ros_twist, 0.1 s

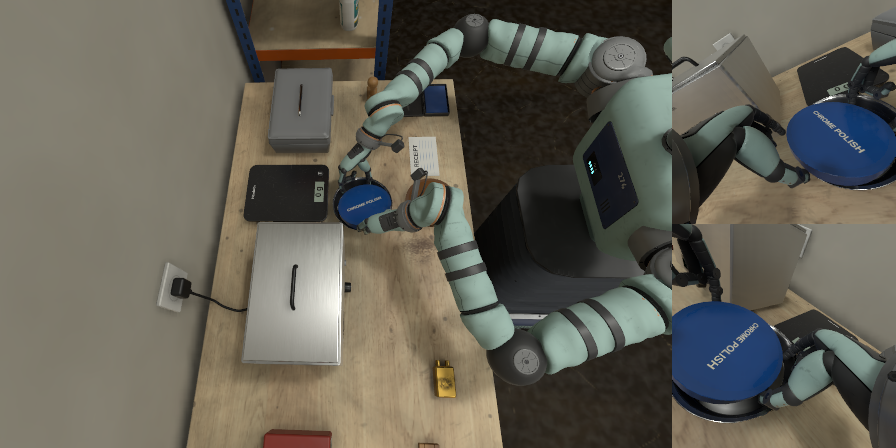R 632 -54 40, -14 38 -91, 94 33 -1, 36, tips 13 7 105, 12 73 105, 6 37 62. L 589 66 73, 10 -28 -95, -94 -34 0, 38, tips 12 -5 105, 12 -74 105, 5 -37 62. Camera 635 378 832, 5 -38 -92, -100 -2 -5

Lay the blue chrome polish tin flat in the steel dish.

right_twist: {linear: {x: 0.014, y: -0.025, z: 0.053}, angular: {x: 0.00, y: 0.00, z: 0.00}}
right_gripper: {position: 0.039}
right_thumb: {thumb_x: 0.000, thumb_y: 0.000, thumb_z: 0.000}
right_index: {index_x: 0.000, index_y: 0.000, index_z: 0.000}
right_middle: {middle_x: 0.000, middle_y: 0.000, middle_z: 0.000}
left_twist: {linear: {x: 0.001, y: 0.002, z: 0.040}, angular: {x: 0.00, y: 0.00, z: 0.00}}
left_gripper: {position: 0.040}
left_thumb: {thumb_x: 0.000, thumb_y: 0.000, thumb_z: 0.000}
left_index: {index_x: 0.000, index_y: 0.000, index_z: 0.000}
left_middle: {middle_x: 0.000, middle_y: 0.000, middle_z: 0.000}
